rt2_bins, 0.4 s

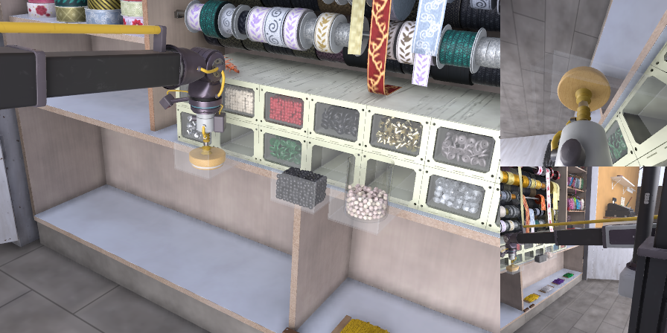R 62 984 600, 0 0 -100, -48 88 0, 0. Camera 773 153 1041, -53 75 -40, 81 59 1

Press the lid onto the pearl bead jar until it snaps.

0 128 128 125 128 128 128 255
